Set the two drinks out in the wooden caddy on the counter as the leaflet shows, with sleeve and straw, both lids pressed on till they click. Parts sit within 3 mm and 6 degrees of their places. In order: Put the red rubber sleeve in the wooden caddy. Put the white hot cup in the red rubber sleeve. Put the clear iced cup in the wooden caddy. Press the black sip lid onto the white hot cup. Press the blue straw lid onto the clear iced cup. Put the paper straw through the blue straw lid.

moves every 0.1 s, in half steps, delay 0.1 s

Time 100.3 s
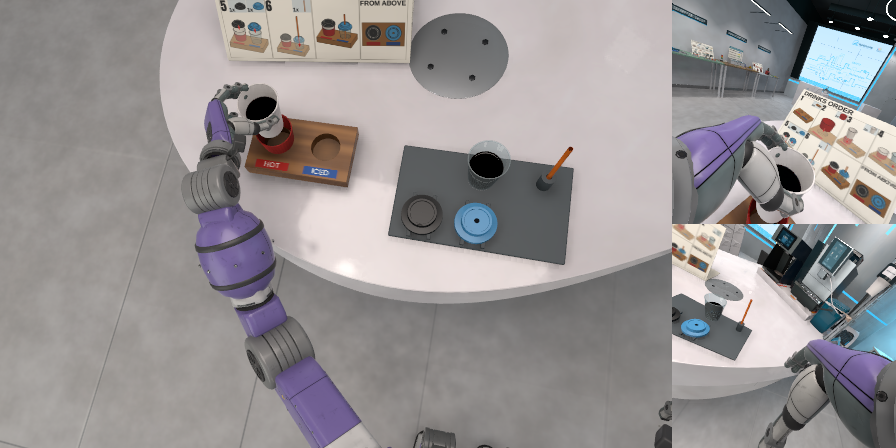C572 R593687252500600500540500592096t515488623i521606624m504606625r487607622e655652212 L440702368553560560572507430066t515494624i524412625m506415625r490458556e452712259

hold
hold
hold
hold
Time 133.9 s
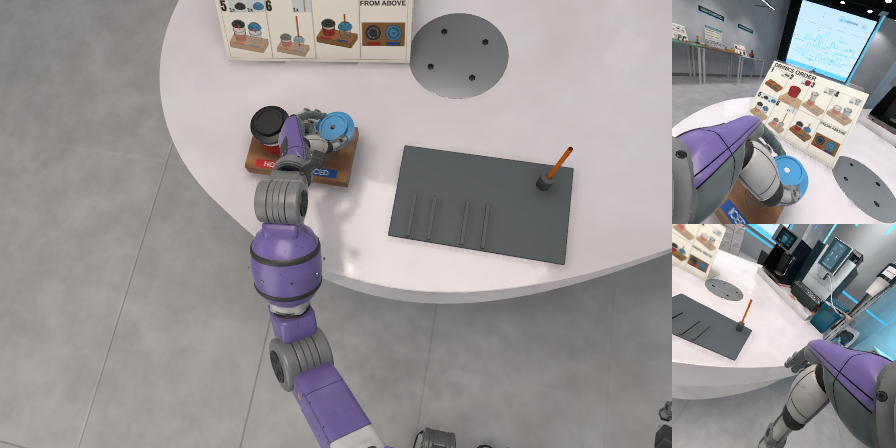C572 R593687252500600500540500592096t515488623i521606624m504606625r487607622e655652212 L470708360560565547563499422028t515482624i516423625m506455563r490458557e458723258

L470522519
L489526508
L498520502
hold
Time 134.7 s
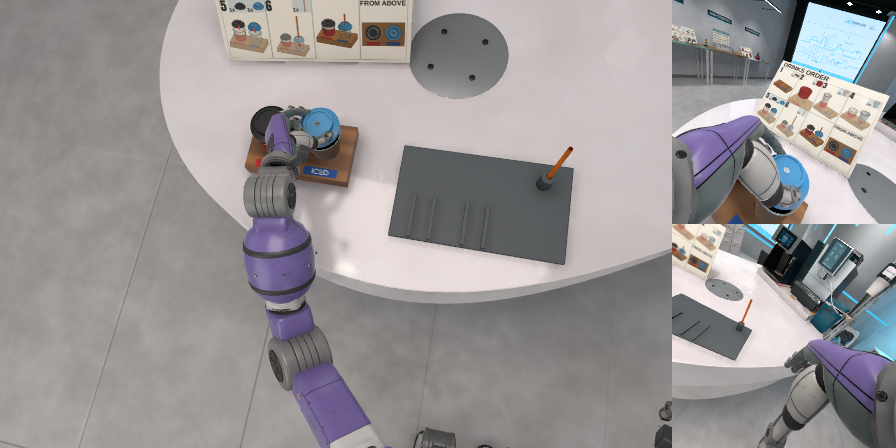C572 R593687252500600500540500592096t515488623i521606624m504606625r487607622e655652212 L466713363558565549565500424030t515484625i515422626m506455563r490458557e458724257

L503516495502500502500
L503522495
L502522498
L500522500
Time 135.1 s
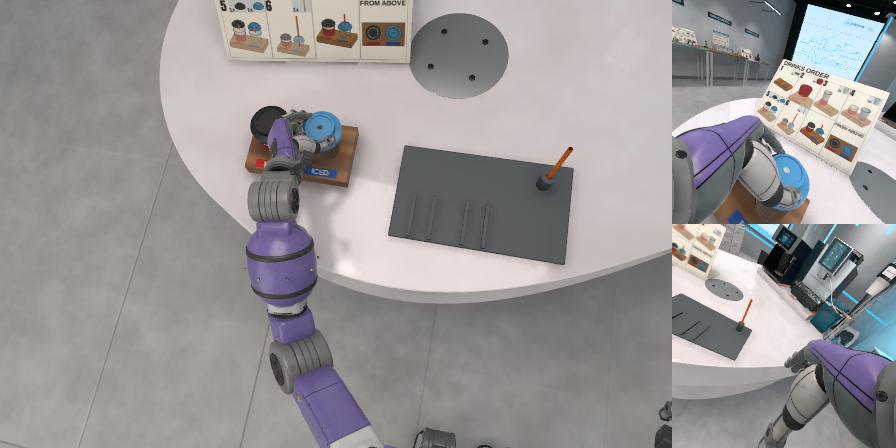C572 R593687252500600500540500592096t515488623i521606624m504606625r487607622e655652212 L466717362557565550565501424032t515485625i515421626m506455563r490458557e458727255

L500522500
L500524500
L502528502
hold
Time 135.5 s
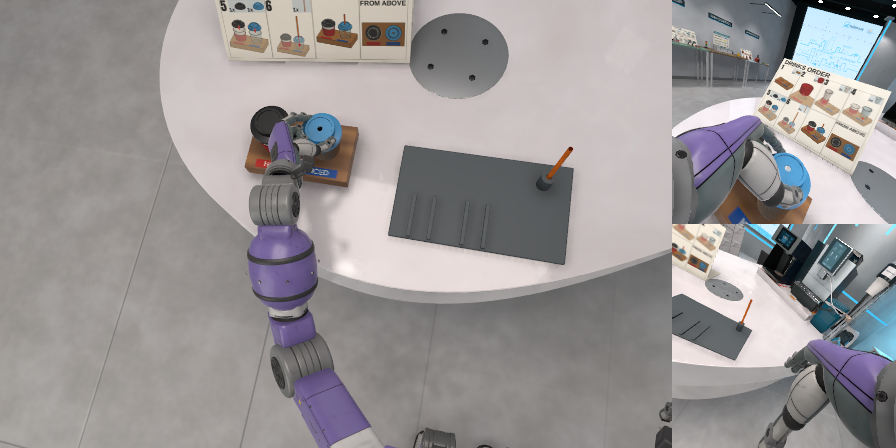C572 R593686251500600500540500592096t515488623i521606624m504606625r487607622e655652212 L466718362557564551565502424032t518485625i516420626m506455563r490458557e458728255

hold
L504510501t496485497r499499499
L504496501
L504482501
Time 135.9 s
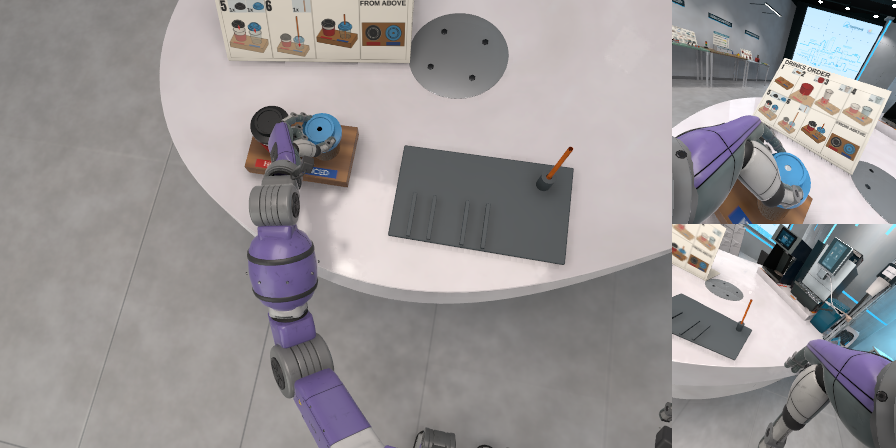C572 R593687251500600500540500592096t515488623i521606624m504606625r487607622e655652212 L466718362557565550565502424032t518485624i516419626m506455563r490457556e458728254

L502474502
L500476500t502484498i501518497
hold
hold
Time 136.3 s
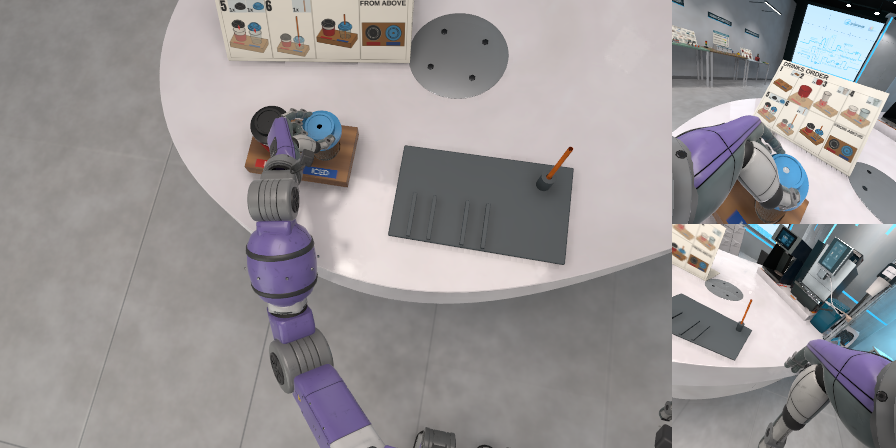C572 R593687252500600500540500592096t515488623i521606624m504606625r487607622e655652212 L466715362557565550565501424033t514486624i515420626m506455563r489457556e458726256

hold
hold
hold
hold
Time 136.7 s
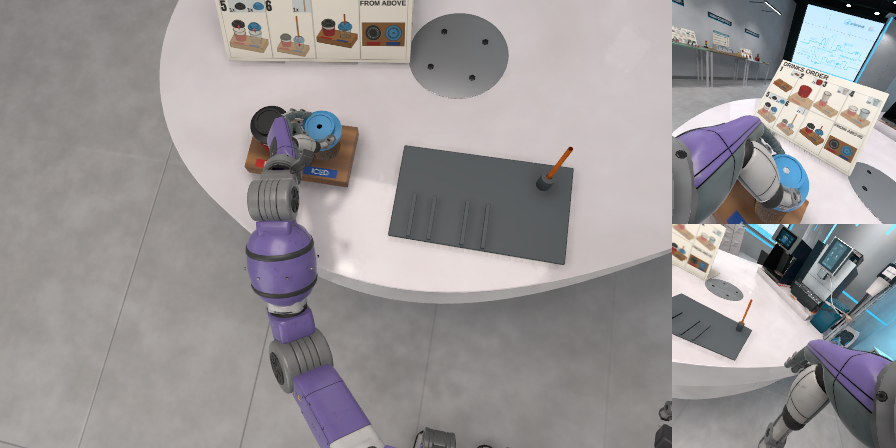C572 R593687252500600500540500592096t515488623i521606624m504606625r487607622e655652212 L466715362557565550565501424033t515486624i515420625m506455563r489457556e458726256

L498504500
L498512502
L498514502
L498512500
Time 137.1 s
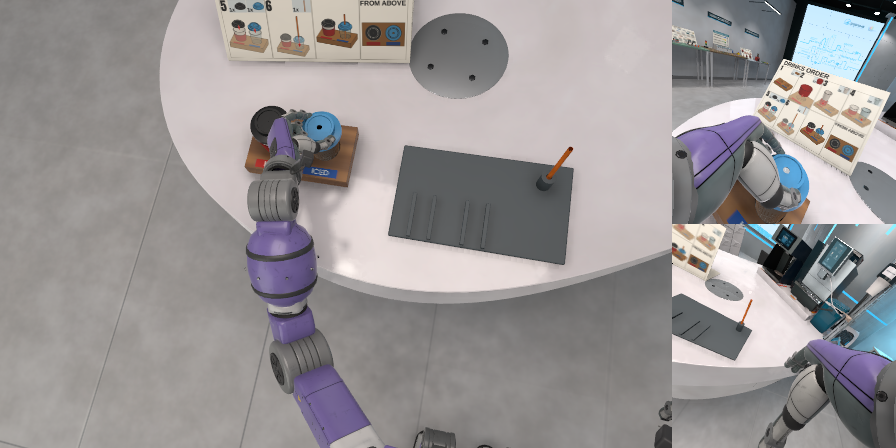C572 R593687252500600500540500592096t515488623i521606624m504606625r487607622e655652212 L466717363557565550565501424033t515486624i515420625m506455563r489457556e458726256

L498508500
L500504500
hold
hold
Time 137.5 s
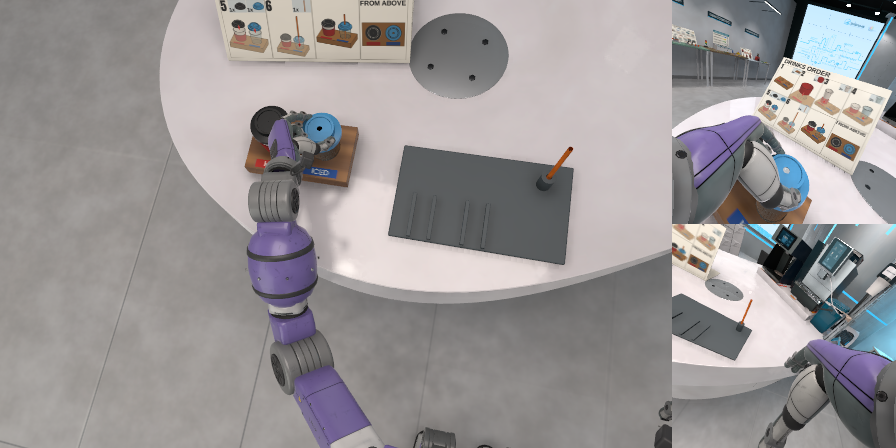C572 R593687252500600500540500592096t515488623i521606624m504606625r487607622e655652212 L466718363557565550565501424033t515486624i515420625m506455563r489457556e458727256

Lt501491499i501509499
L500502500t500501500i500501500
Li500499500
L500500500t500501500i500499500
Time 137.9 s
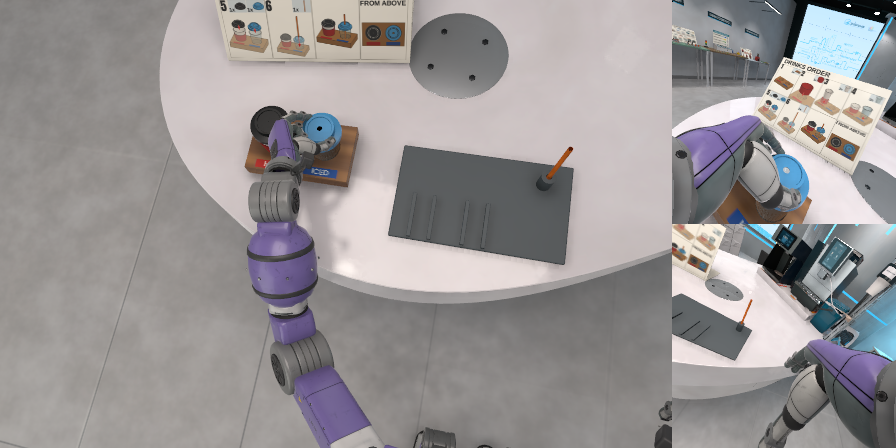C572 R593687252500600500540500592096t515488623i521606624m504606625r487607622e655652212 L466718363557565550565501424035t515487624i515419625m506455563r489457556e458727256

Lt500502500i500498500
Lt500503500i500498500
Lt500508500i500492500m500501504r500502504
Lm500502507r501503506
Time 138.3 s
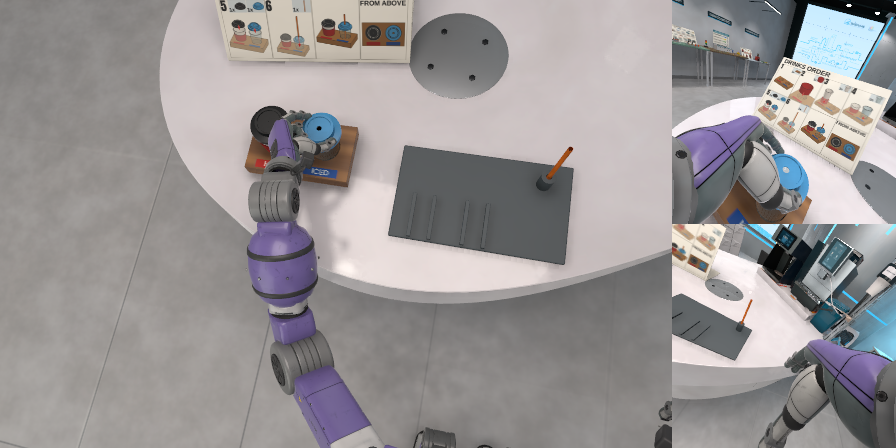C572 R593687252500600500540500592096t515488623i521606624m504606625r487607622e655652212 L466718363557565550565501424041t515491624i514415625m506456564r489457556e458727256

Li500496500m500502507r501503507
Lm500500506r500501506
L500498498t500496500i500502500m500499505r500500505
L493488493t500490500i500508500
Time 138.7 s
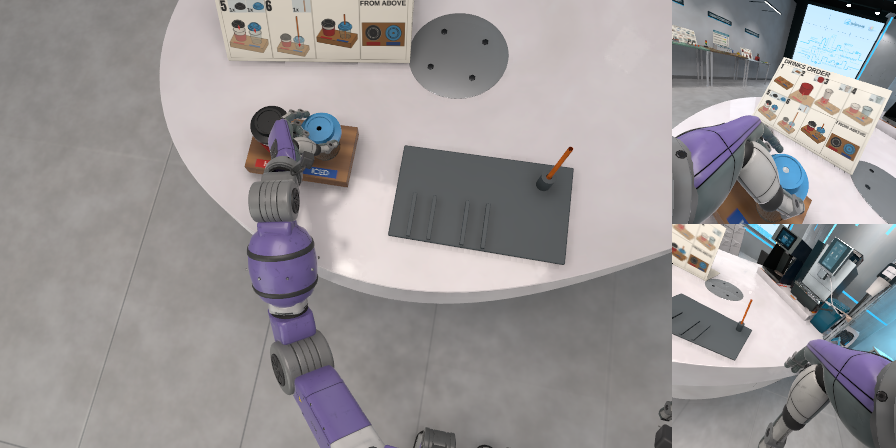C572 R593687252500600500540500592096t515488623i521606624m504606625r487607622e655652212 L466718363557565550565501424046t515495624i514411625m506457573r490460565e458727256

L486476486t500487500i500511500
L482460476t500489500i500511500
L487452470t500490500i500512500e474484490
L516458469502502500500t500491500i500511500
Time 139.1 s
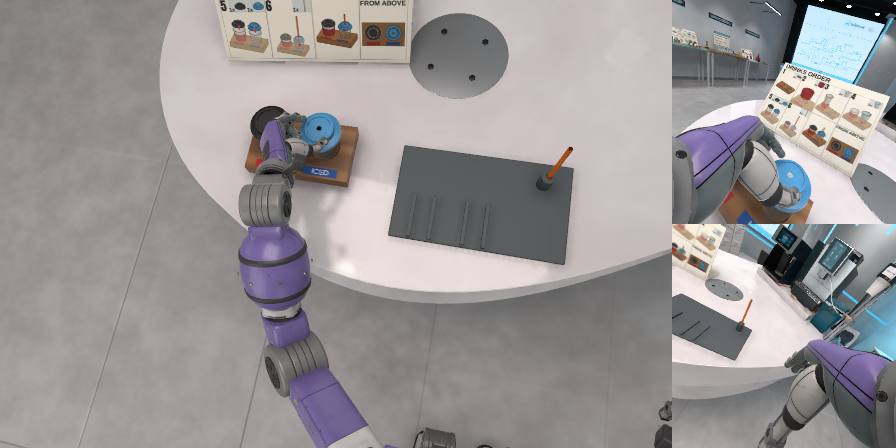C572 R593687252500600500540500592096t515488623i521606624m504606625r487607622e655652212 L463710358557565550565501424026t515481624i514424626m506456574r490460566e454724254

L552474472502504498500t500493500i500506500
L585488475501506496500t500498500i500504500
L602494477t500501500
L608496478502506498500t501497499i501507499m500500499r500500499
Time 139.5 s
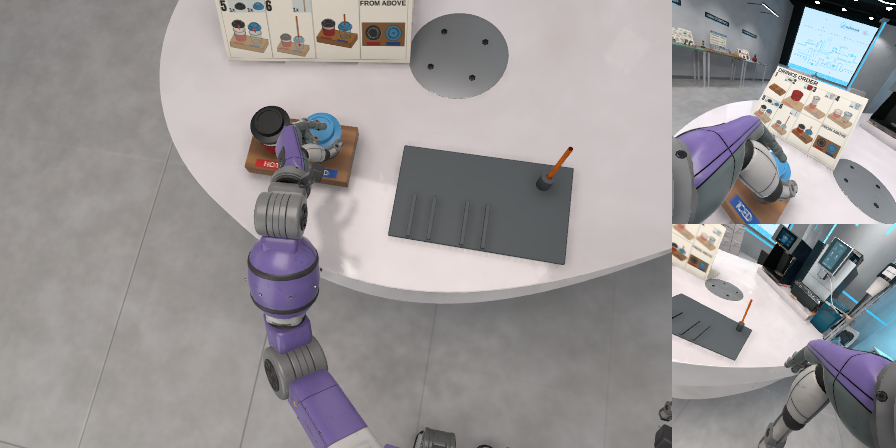C572 R593687252500600500540500592096t515488623i521606624m504606625r487607622e655652212 L475706353560563549563501422017t515476624i515431626m506456574r490460566e455726254

L608496478502506498500t500498500i500501500m500500501r500500499
L610496475501506496500t501497499i501504499m499500500
L608496476501506496500t500500501i500498500m500500501r500500501
L610496477501506496500r500500501
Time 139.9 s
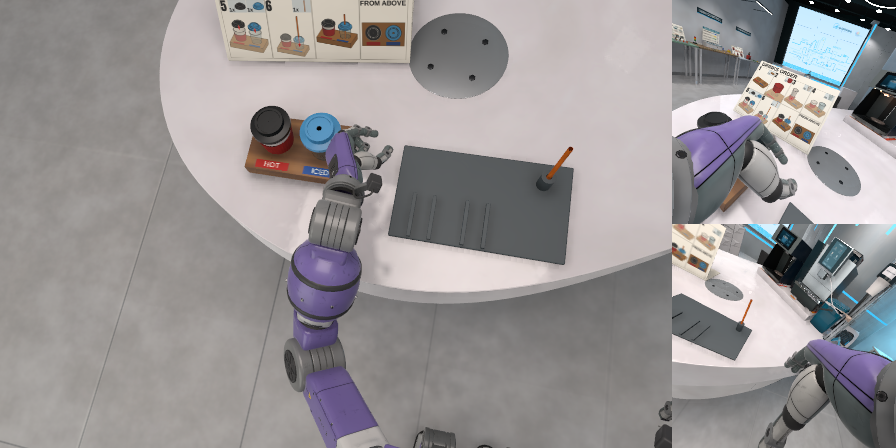C572 R593687252500600500540500592096t515488623i521606624m504606625r487607622e655652212 L501705347563561548560501420012t515473624i516435625m506456574r490460566e465732257

L610496477502506498500
L606496476502506498500
L606496476501506496500
L610496475501506496500e555504518
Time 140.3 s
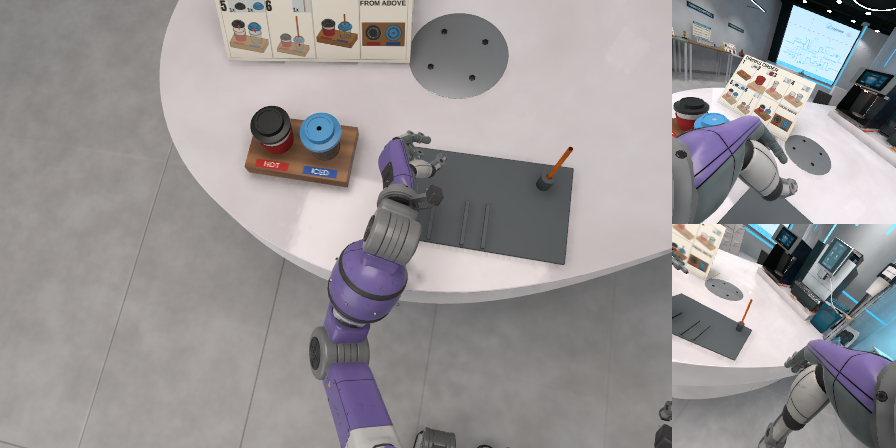C572 R593687252500600500540500592096t515488623i521606624m504606625r487607622e655652212 L523704342566559546557500418014t515474625i515433625m506456575r490460566e477735260

L610496477502506498500
L608496476502506498500
L606496476501506496500
L604496476502506498500
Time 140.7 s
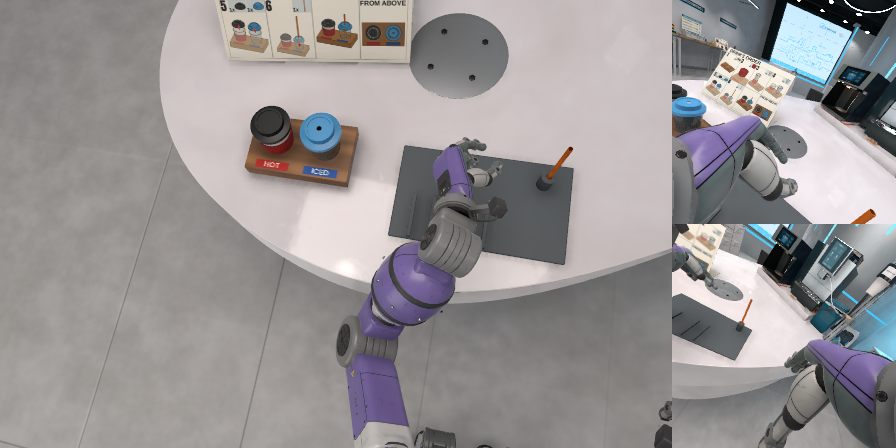C572 R593687252500600500540500592096t515488623i521606624m504606625r487607622e655652212 L546704337569557544554500416014t515474625i515433625m506456575r490460566e490735264

L594496480502506498500
L571498485e541494506
L543498489500502498500
L519500495
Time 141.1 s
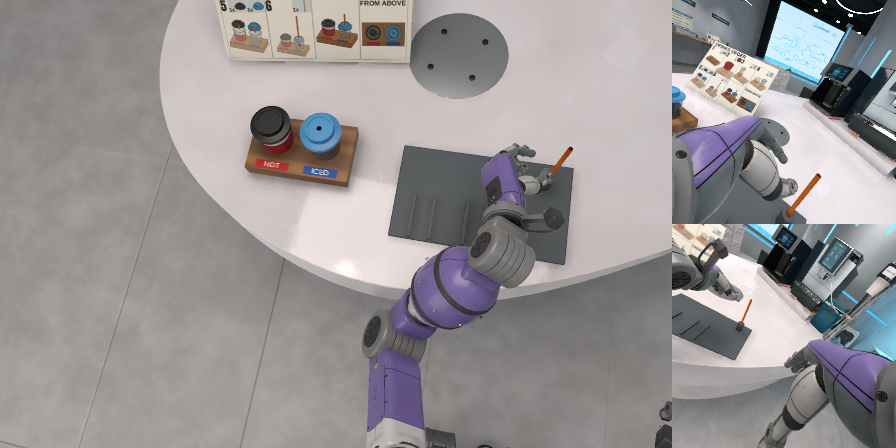C572 R593687252500600500540500592096t515488623i521606624m504606625r487607622e655652212 L562703333571556543551500414014t515474625i515433625m506456575r490460566e499734265

hold
hold
hold
hold
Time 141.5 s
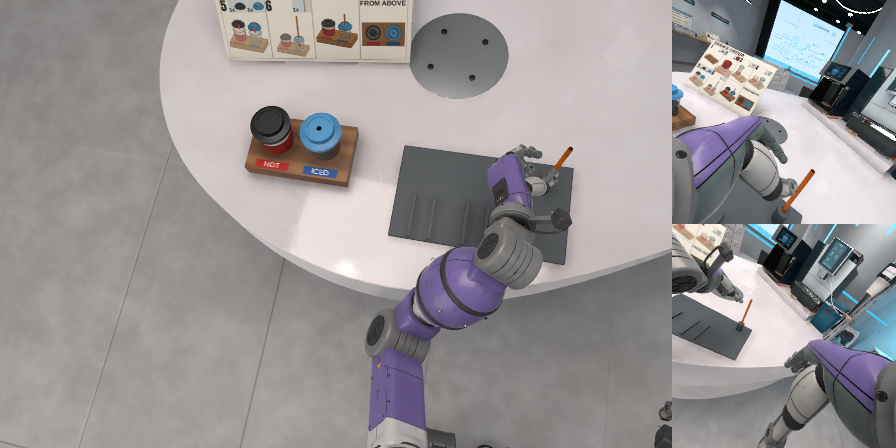C572 R593687252500600500540500592096t515488623i521606624m504606625r487607622e655652212 L563703333571556542551500414014t515474625i515433625m506456575r490460566e500734265

L500500500
hold
L507502503
L513506508
